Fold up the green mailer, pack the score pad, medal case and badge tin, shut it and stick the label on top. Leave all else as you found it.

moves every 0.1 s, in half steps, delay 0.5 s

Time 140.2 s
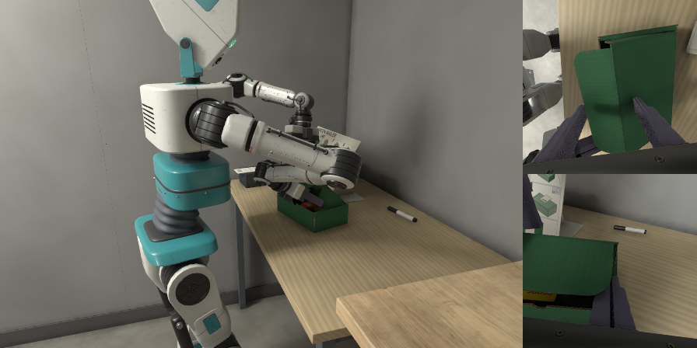C517 R549617533573555542548503412002e546560449 L532598558493597475585519549079e472519610

hold
hold
R500500500
hold
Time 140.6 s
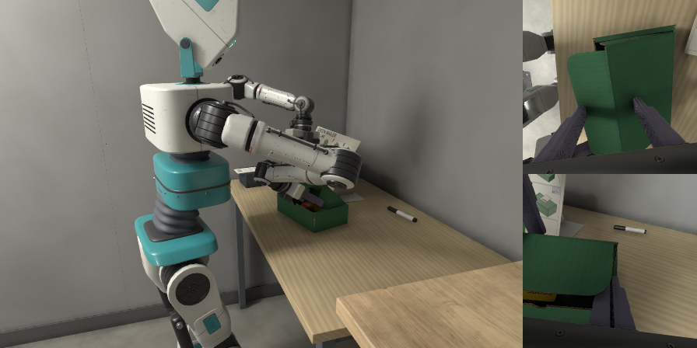C517 R549617533572555542548503412002e546560449 L532601558493597476585518549079e473520610

R497498499
R489492493
R479484488
R477480482
R480480477
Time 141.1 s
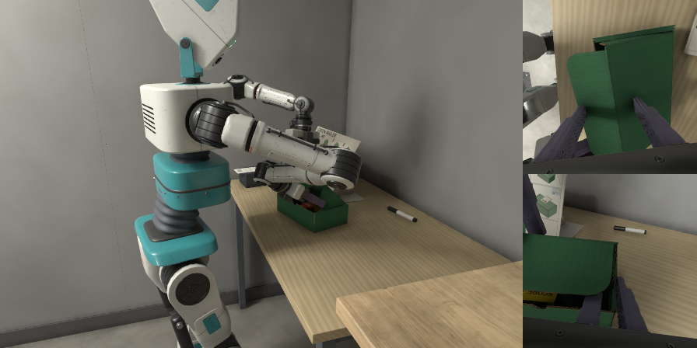C517 R549616533573554542548504412020e546561449 L532601558493597476585518549080e473520610

R491484467e502488480
R512492454e502478455
R537490458489490504480e505446422 L497504499501500497500
R559484474472470510500e504402399 L495508497506500492500
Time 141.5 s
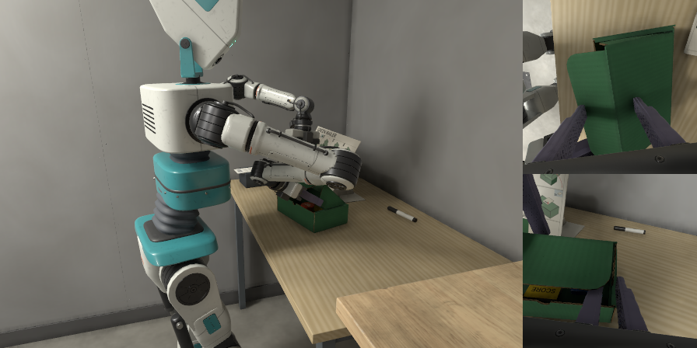C517 R546614531573554542548504412020e546561449 L532601558493597476585518549080e473520610

R568478494462454513500e495382403 L492514496508500487500e486482509
R571482510463448515500e487394429 L492516496509500484500e487478506
R565490529469444515500 L492518496509500484500
R558500548477438512500 L494516496508500485500
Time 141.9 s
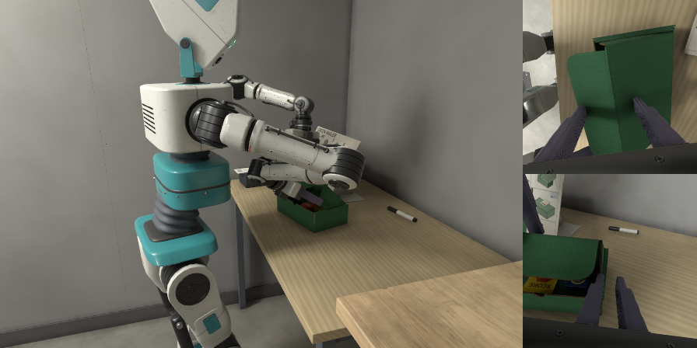C517 R547611522571557542551501414020e547555438 L532601558494597477585517549080e472520610

R548504554484440510500 L497512497504500488500
R537504547490450508500 L497508499504500492500
R530506540492458507500 L497506499
R530506538492460507500 L497506499502500499500
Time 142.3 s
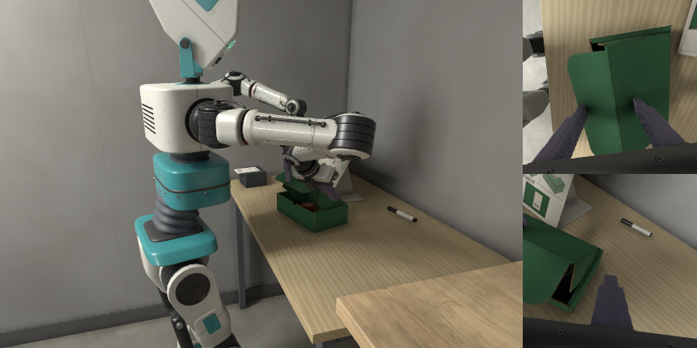C517 R563607524547574547579488440000e545532423 L531604557506598484587503550080e470516612

R532506538489460506500e515512550
R529508537489458506500e516544547
R525512538490458508500e513556557
R524516547492456507500
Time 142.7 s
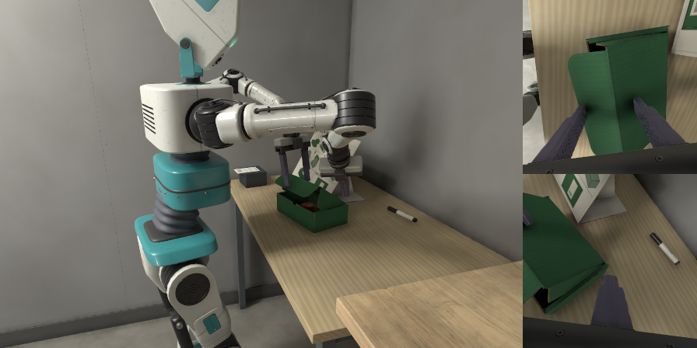C517 R572608534522581554596489476000e547523430 L530606557513598487587495550080e469514612

R515520558491454505500
R494528570497462505500
R472542575503470503500
R458550577505472503500e480544591
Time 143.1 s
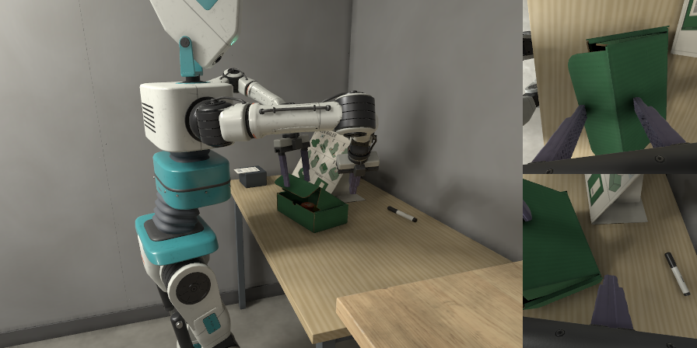C517 R579610543502586551600494507000e550530442 L530606557513598488586495550079e469514612

R448554579506474504500e470542592
R443552570505482503500
R450546551502492499500
R468524523
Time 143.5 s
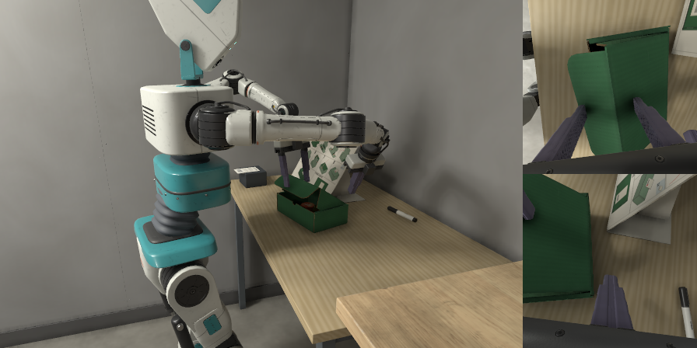C517 R579615555484587547594499534000e551538459 L530607557513598487586495550079e469515612

R484506501500500500500
R494500494
hold
hold
